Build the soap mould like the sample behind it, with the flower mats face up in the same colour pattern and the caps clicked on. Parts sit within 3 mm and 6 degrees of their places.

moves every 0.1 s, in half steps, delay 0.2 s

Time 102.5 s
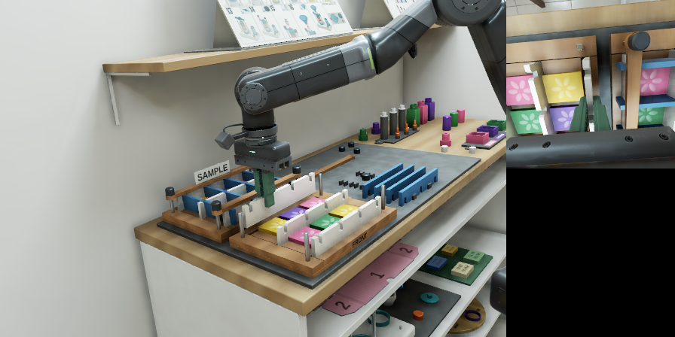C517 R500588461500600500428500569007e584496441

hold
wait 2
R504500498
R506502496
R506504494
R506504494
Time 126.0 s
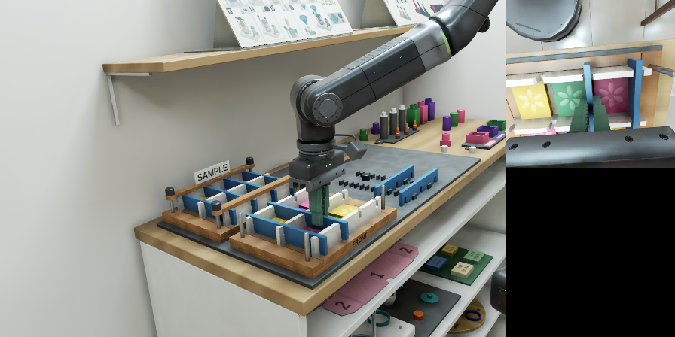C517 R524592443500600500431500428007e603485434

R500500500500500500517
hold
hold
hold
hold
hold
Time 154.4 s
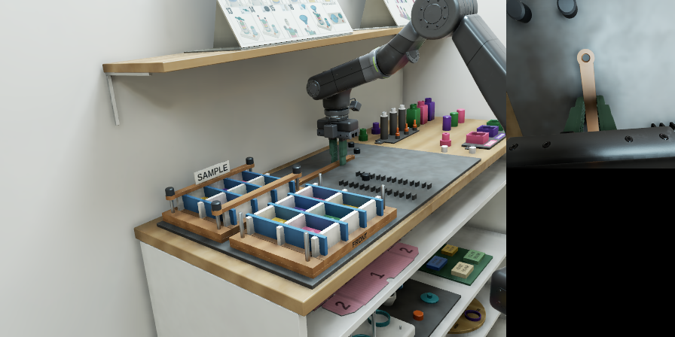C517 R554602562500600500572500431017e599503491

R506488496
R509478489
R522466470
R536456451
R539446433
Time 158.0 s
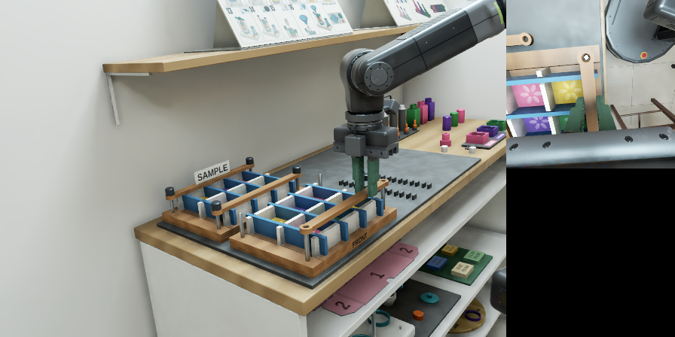C517 R548584453500600500572500431017e625477437

R502516500
R502510500
hold
hold
R500498502500500500517
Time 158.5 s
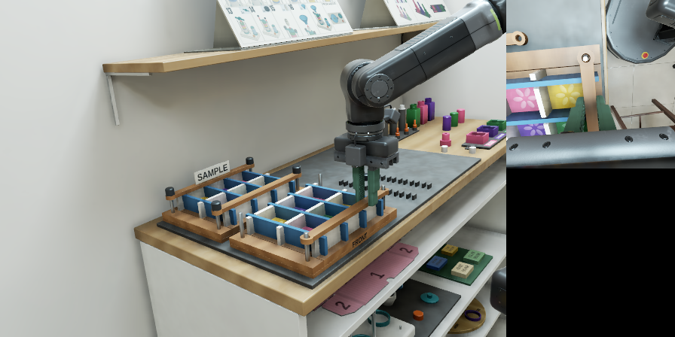C517 R548588453500600500572500431017e623478437

hold
R502500500
hold
R502496500
R502486500
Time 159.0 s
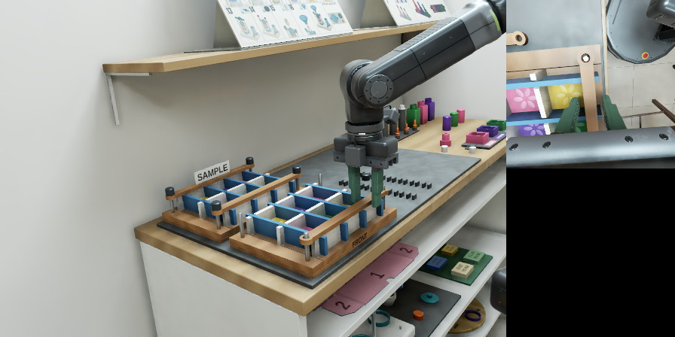C517 R548588453500600500572500431034e623478437

R502478502500502502500
R499472510500508500500
R497468518500514500490
R492464525500522500500
R491462535500530500500
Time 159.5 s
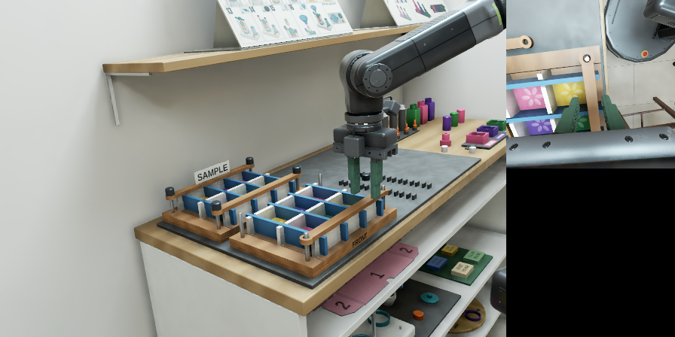C517 R548582455500600500568500427034e626477438

R489470539500534500500
R489480541500534500500
R489488541500536500500
R489492541500536500500
R489496541500536500500
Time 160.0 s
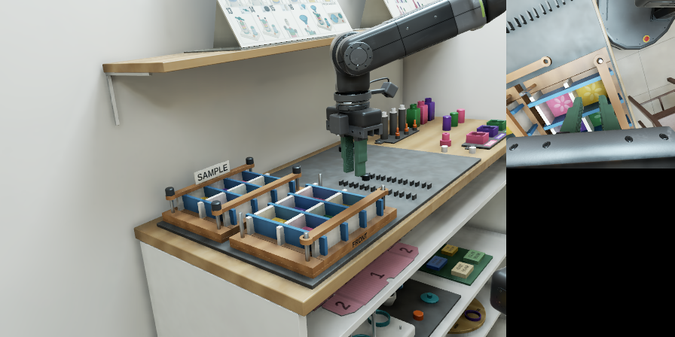C517 R544575465500600500541500409024e624478440

R491498541500536500500
R489498541502536500500
R489498541502534500500
R489498541500534500500
R489500541500536500500
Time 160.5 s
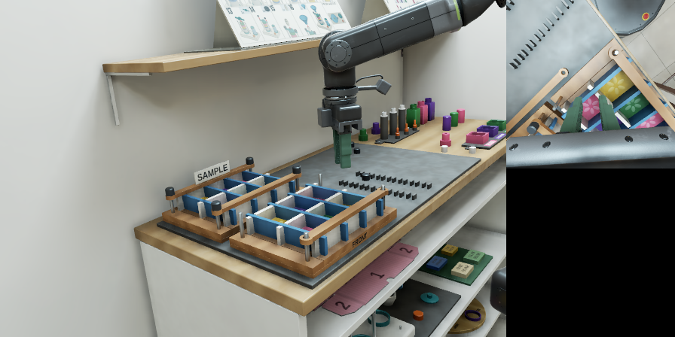C517 R541574476500600500508500400024e619479444

R489500541500536502500
R491500541500536500500
R491498541500536500500
R489498541502534500500
R489498541502534500500
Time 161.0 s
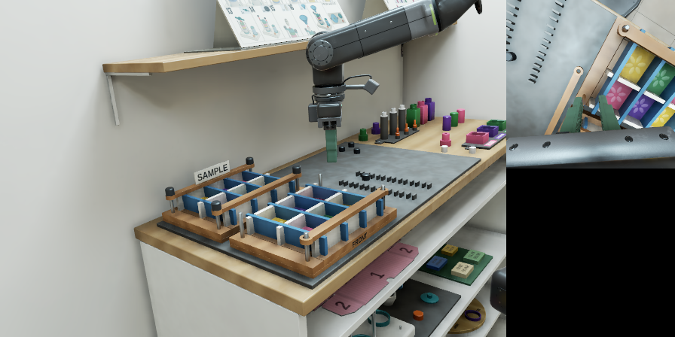C517 R537575488500600499473500404024e613481448

R489500539500536500500
R491502537500534500500
R491504533500530502500
R494514528500524502500
R496528522500518500500
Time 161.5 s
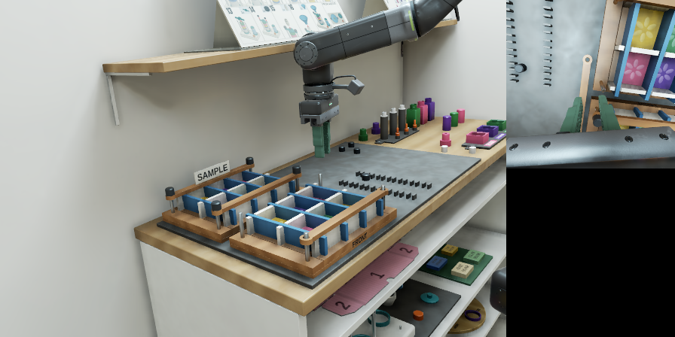C517 R534575499500600500444500417024e607484453

R497548518500514500500
R497562516502514500500
R499562512502512500500
R499552508500508500500
R502534504
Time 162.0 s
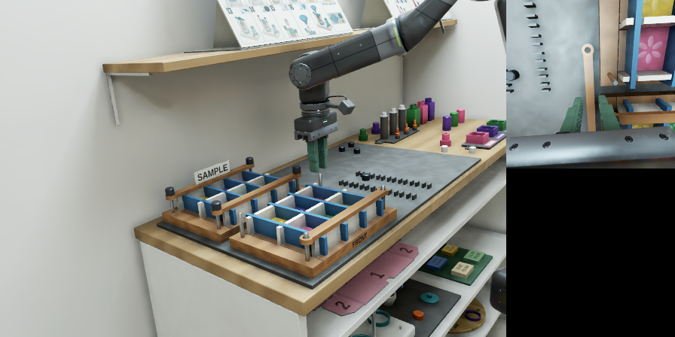C517 R532589504500600500432500427024e601488458

R502518500
hold
hold
R502498500
hold
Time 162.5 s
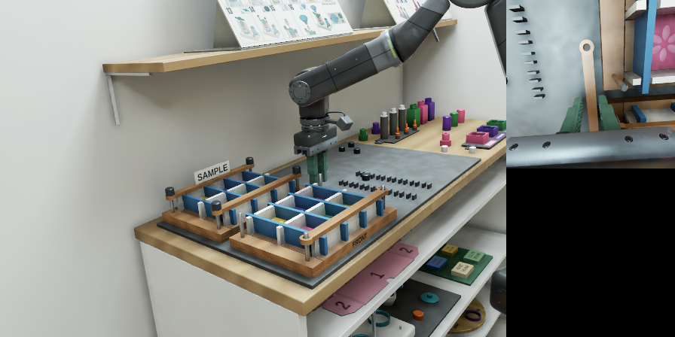C517 R532594505501600500431500428024e598490459

R502500500
R502510498
R502520498
R502526498
R502526498500502502500
R502520500
R504514500
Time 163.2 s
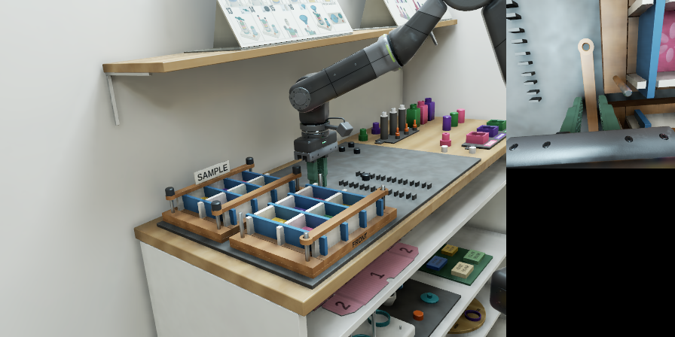C517 R532599504500600500431500428024e596491460

hold
hold
R500498500500500500476
hold
hold
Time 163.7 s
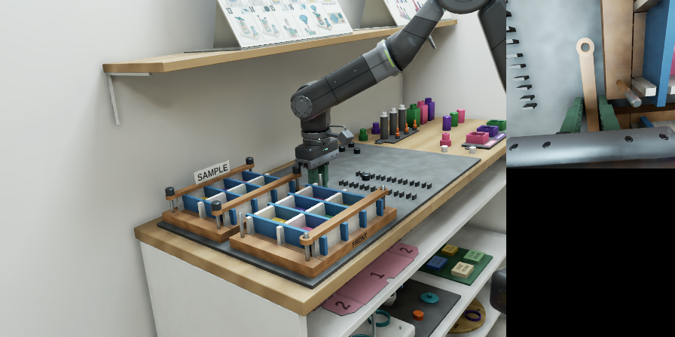C517 R532602504500600500430500428024e595492460

hold
R504496498
R502484498
R502468500
R502444500
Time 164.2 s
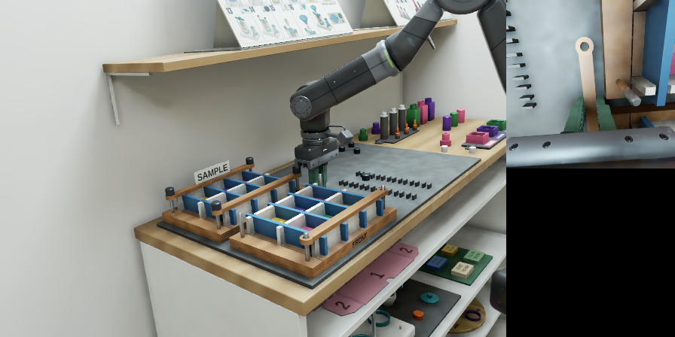C517 R532602504500600500430500428017e596492460

R502424498
R500422494500502500500
R497434492500508500500
R491448485500514500500
R488460477500522500500
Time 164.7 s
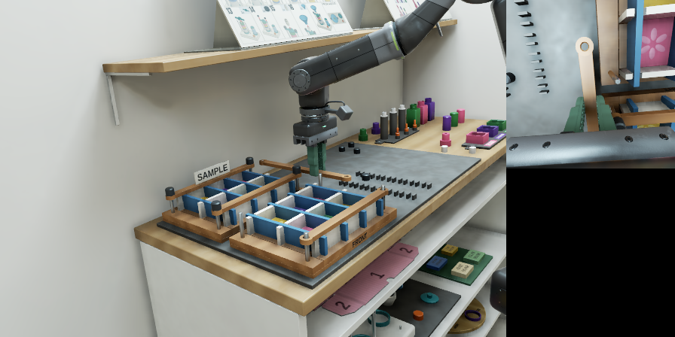C517 R531585504500600500429500429017e602487457

R482472471500530500500
R479480466500534500500
R477488464500536500500
R477492462500536500500
R477492464500536500500
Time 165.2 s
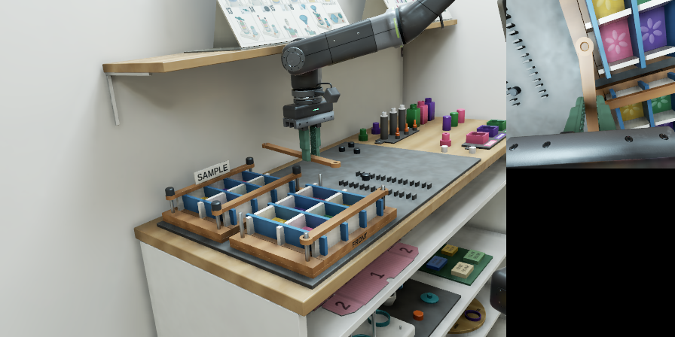C517 R526576496500600500413500450017e602487453

R477494464500536502500
R477496464500536502500
R477496462500536500500
R477498462500536500500
R477500464500538502500
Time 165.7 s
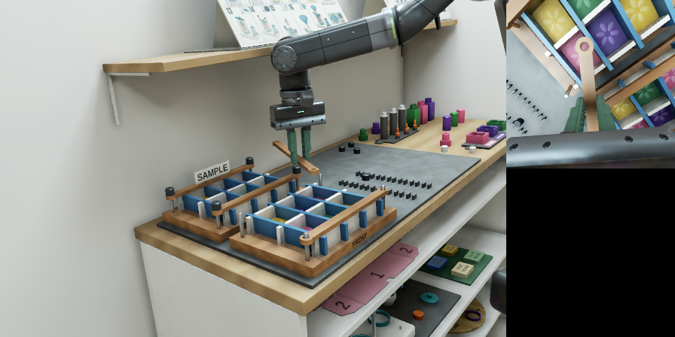C517 R519575486500600500401500483017e599488449

R477500464500538502500
R477500464500536500500
R477502462500536500500
R477502464500536500500
R477502464500536500500
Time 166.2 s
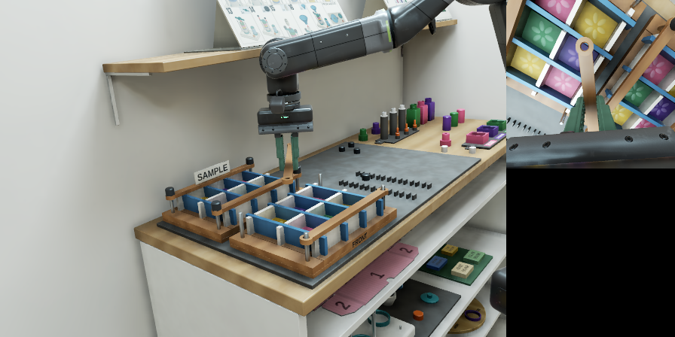C517 R512575476500600500402500519017e595490446

R477504464500536502500
R479508462500536502500
R479508464498536500500
R478510468498534500500
R482510473500530500500
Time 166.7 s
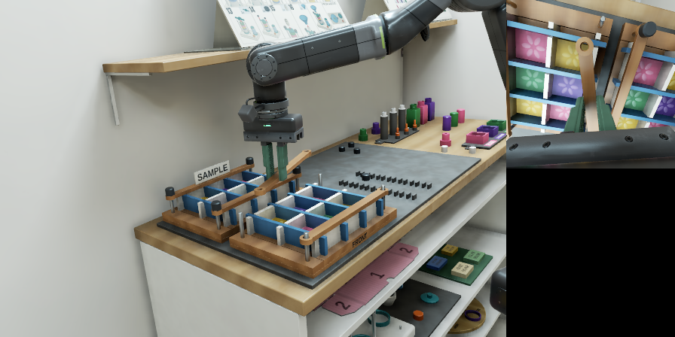C517 R505577466500600500414500552017e590492442

R488508477500522500500
R493508483500514502500
R496510494
R500510500500502500500
R502506500
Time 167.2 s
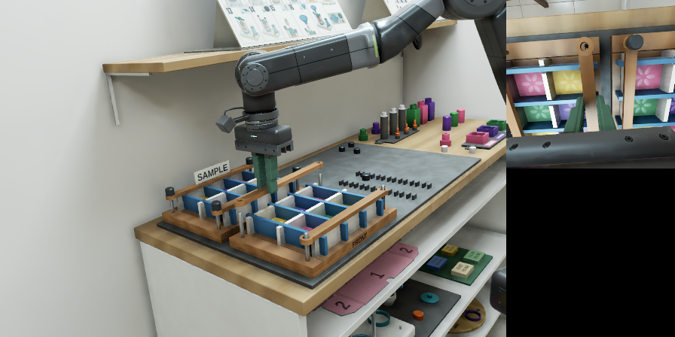C517 R501580460500600500428500569017e587494440

hold
hold
hold
R502502500
R502506502
R502508502
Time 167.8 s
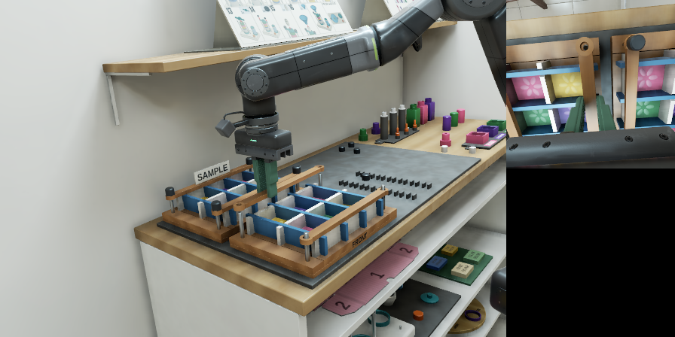C517 R501582460500600500428500569017e587494440

R504510500
R504514500
R502516500
R502518500
R502516500
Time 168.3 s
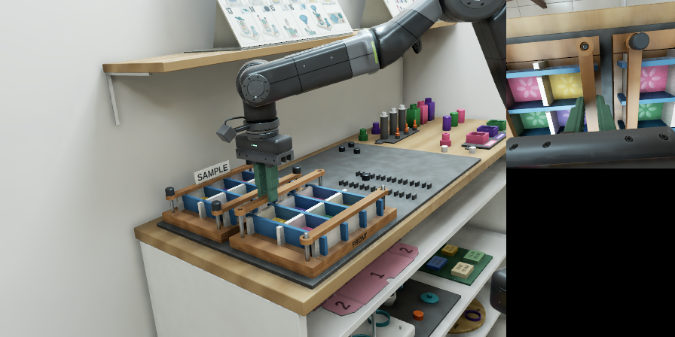C517 R501585460500600500428500569017e586495440

R502510500
hold
hold
R502500500500500500517
hold
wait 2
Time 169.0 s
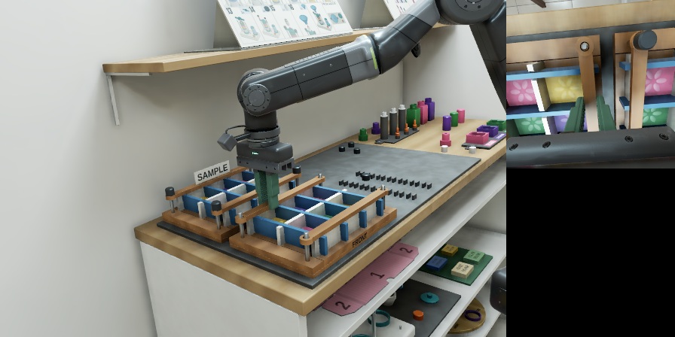C517 R501588460500600500428500569017e585496440

hold
hold
R504490500
R506478504
R517464517500500500506
R533454537
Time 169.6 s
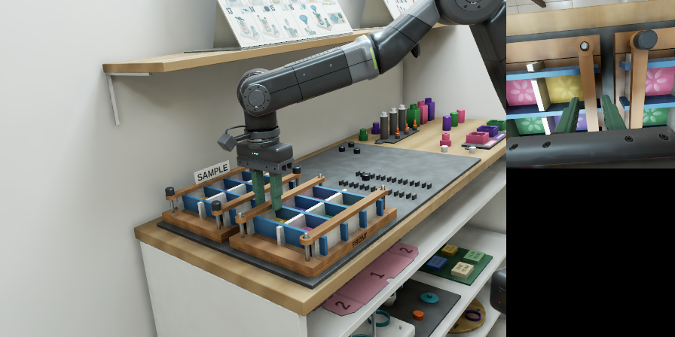C517 R501587460500600500428500569034e586495440

R550450556
R561458571
R564472581
R563486585
R563496587
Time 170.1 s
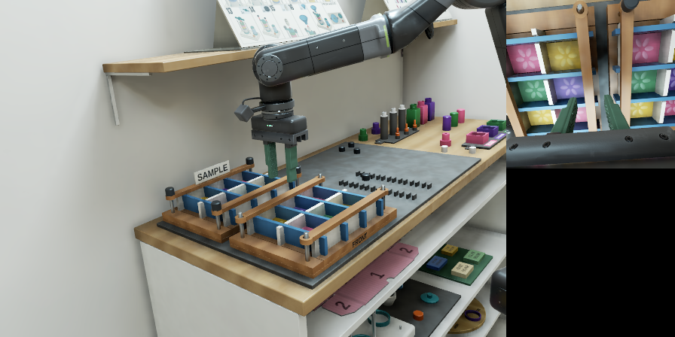C517 R513576474500600500428500569040e597488446

R563506587
R561514587
R559524587
R557528587
R557530587
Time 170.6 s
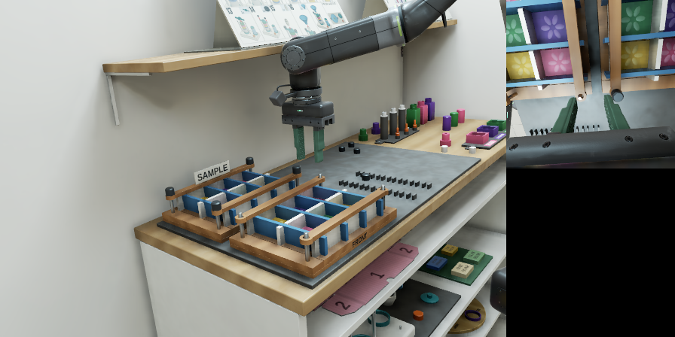C517 R530578499500600499428500569040e604486455

R555528587
R555526589
R555522591
R555520591
R553518592
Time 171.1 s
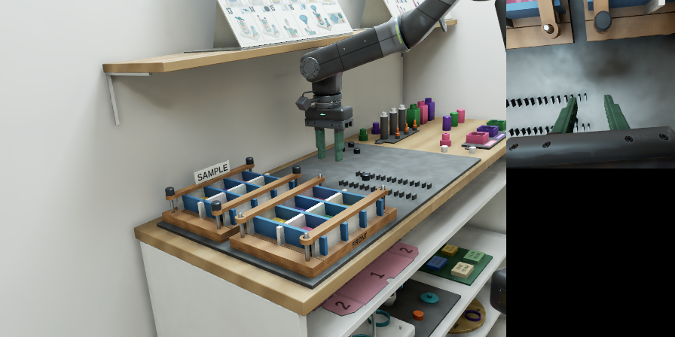C517 R545586523500600499428501569040e605488467

R551514594
R551512594
R549510594
R547508594502500500500
R547506596
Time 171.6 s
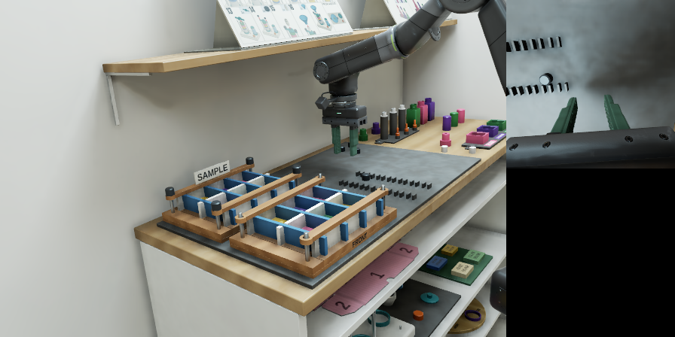C517 R559590550500600499428501569040e606494482

R542506598
R539504595
R531502587
R525500570
R516500549
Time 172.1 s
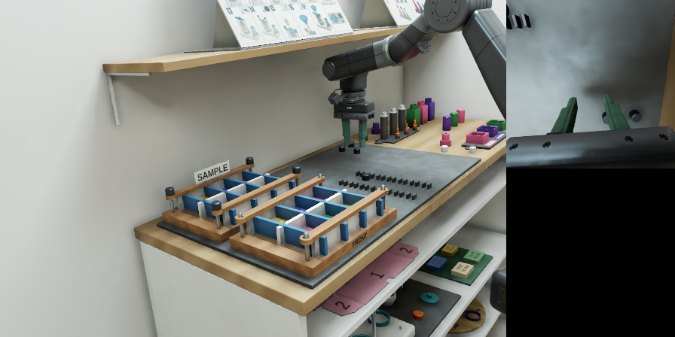C517 R570592577500600499428500569040e607504499

R510498529
R505498512
hold
hold
hold
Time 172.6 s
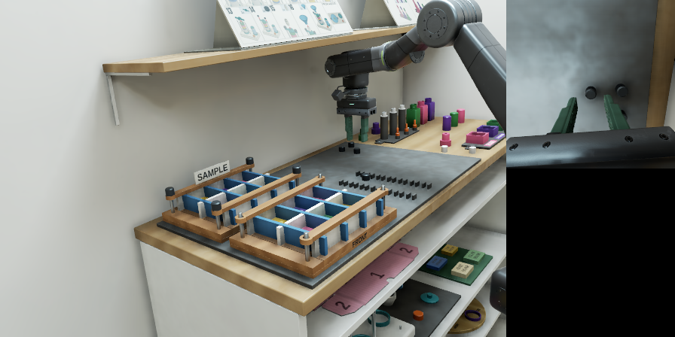C517 R573593587500600500428500569040e607509504

hold
hold
R500498498
hold
R500498498
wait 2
R500512498
R500526498
R500532498
R500530498
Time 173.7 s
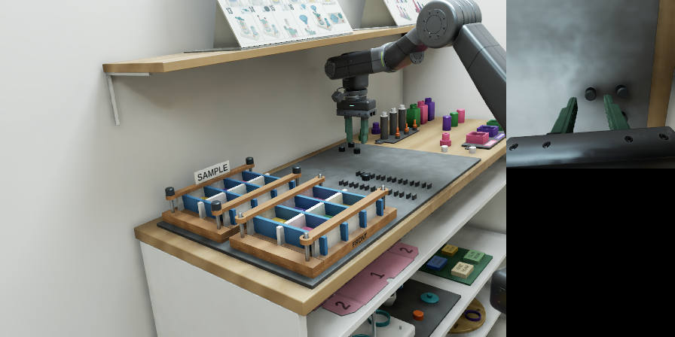C517 R573596587500600500428500569040e606509504

R500524498
R502516498
R502508498
hold
hold
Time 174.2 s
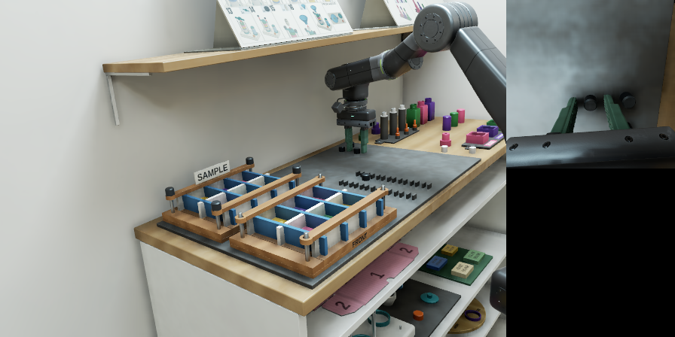C517 R573602587500600500428500569040e605511506

R500498498500500500460
hold
hold
hold
hold
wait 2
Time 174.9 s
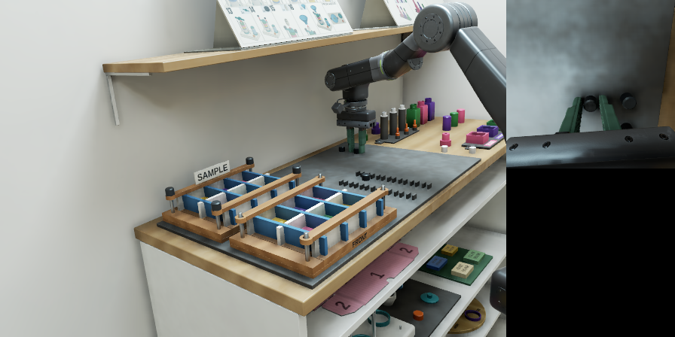C517 R573602586500600500428500569019e605511506

hold
R502496498
R500490494
R497482484
R487476459
R477472436
R473470416
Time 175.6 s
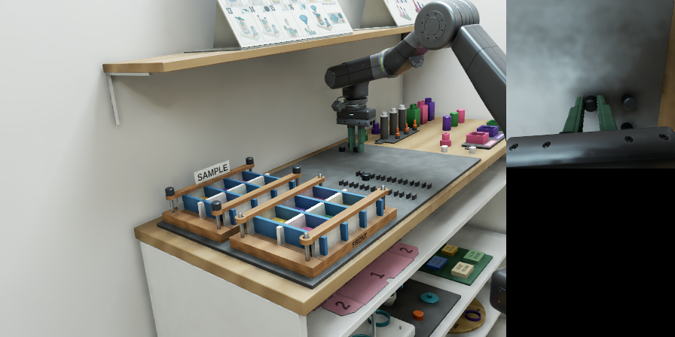C517 R571599582500600500428500569018e606508502

R469470405
R468472401
R468474401
R468474401
R468474399
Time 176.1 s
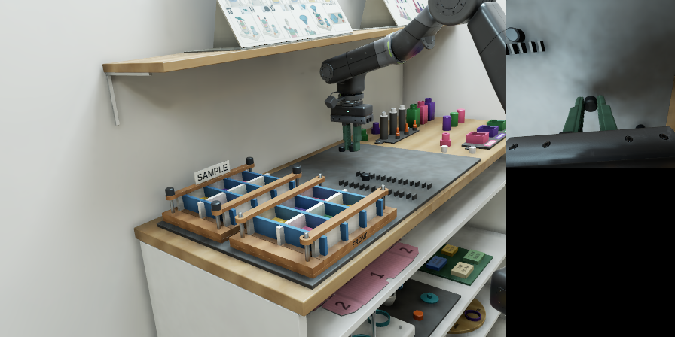C517 R563591557500600500428500569018e606495484

R468474399
R468476401
R468478401
R468478399
R468476399
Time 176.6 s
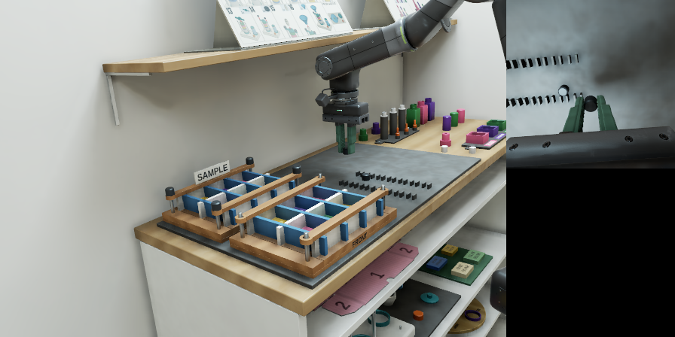C517 R553585529500600500428500569018e609487467

R468478399
R468480399
R468482401
R466484401
R466488399
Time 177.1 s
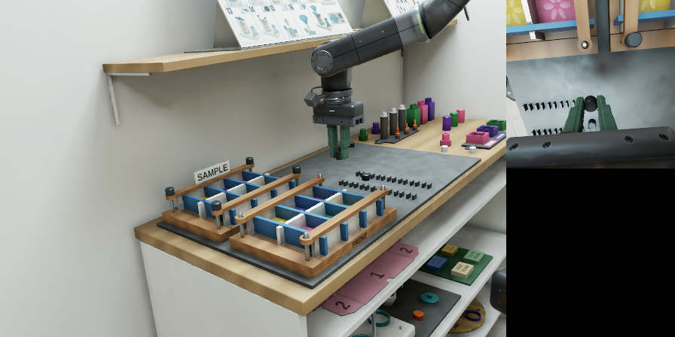C517 R544579501500600500428500569018e613482453

R468490397
R468492399
R468494399
R468496399
R468498399
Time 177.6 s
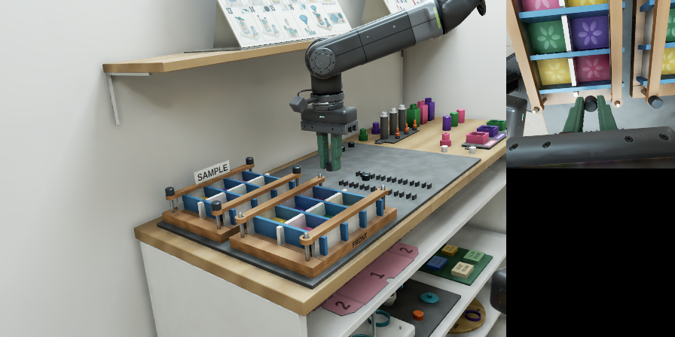C517 R534577473500600501428500569018e613481443

R468500399
R468502401
R466502401
R466504399
R468506401
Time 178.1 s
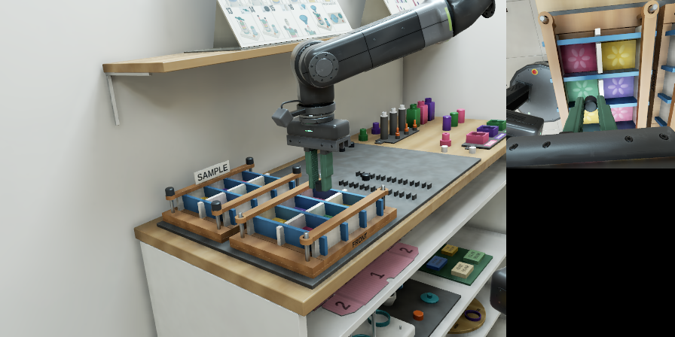C517 R524577445500600501428500569018e609483435

R471504407
R474504418
R481506438
R487506459
R494508479
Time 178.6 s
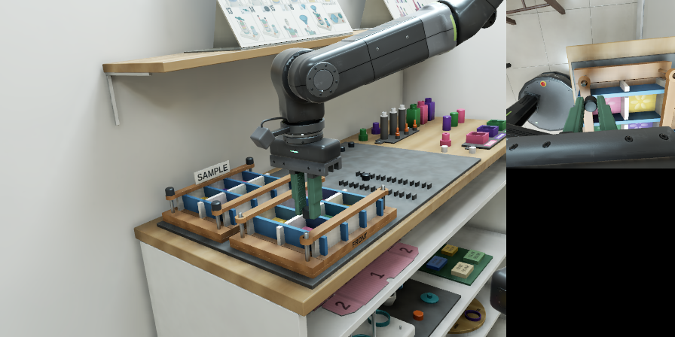C517 R516579421500600501428500569018e602486426

R498512494
hold
hold
hold
R502500502
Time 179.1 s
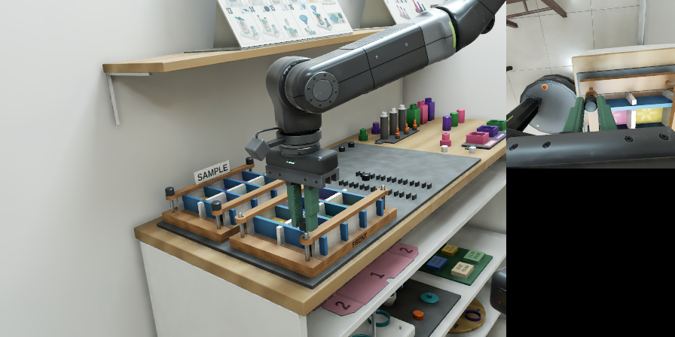C517 R515581418500600500428500569018e600487424

hold
R502500504
R504500504
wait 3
R500502500
R500506500
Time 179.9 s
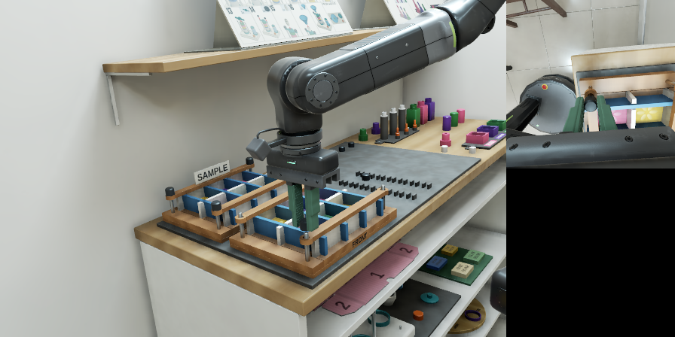C517 R515582419500600500428500569018e600487425

R500508500
R500510500
R502512500
R502514500
hold
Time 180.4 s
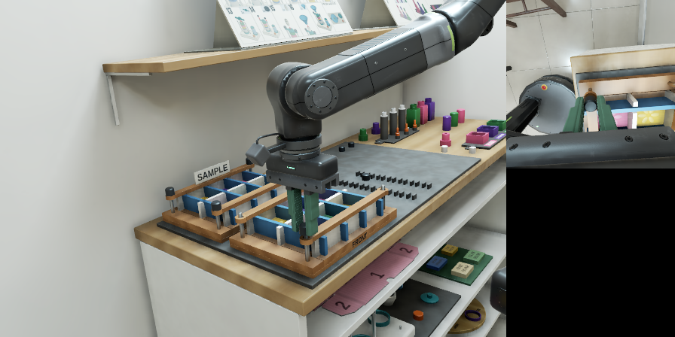C517 R515584418500600500428500569018e599488424

hold
hold
R500502502500500500511
hold
hold
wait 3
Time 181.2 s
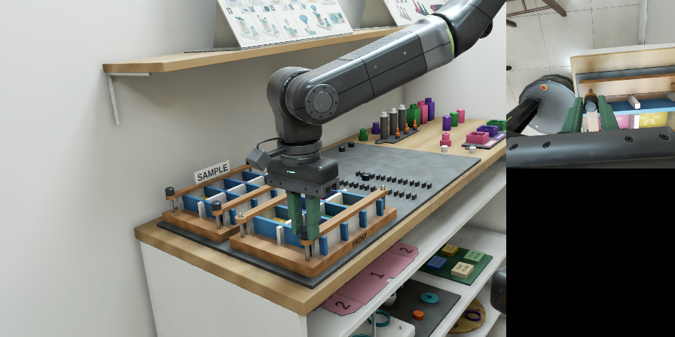C517 R515586418501600500428500569029e599488424

R502496500
R502488500
R502480500
R502478502
R502484502
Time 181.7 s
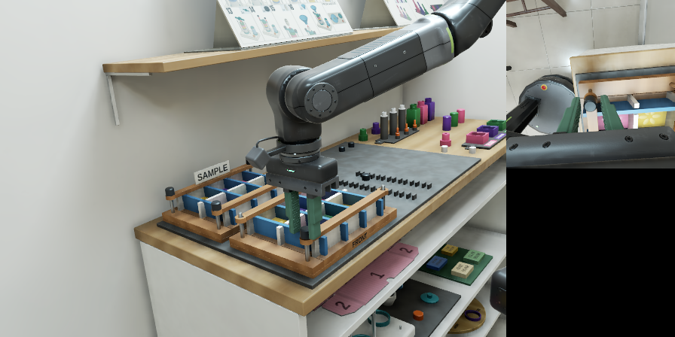C517 R515583418500600500428500569029e599488424

R502490500
R502496500
hold
R502500502500500500470
hold
hold
